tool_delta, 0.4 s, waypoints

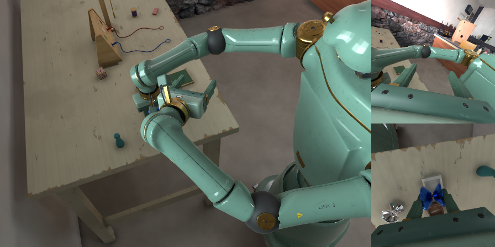R -161 857 677, 0 100 1, -91 1 -42, 43. L -3 582 567, 39 21 90, 92 -12 -37, 80. Camera 926, -5 80 60, 100 6 0

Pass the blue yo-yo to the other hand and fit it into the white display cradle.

R504501508500500500486 L500500500500500500500
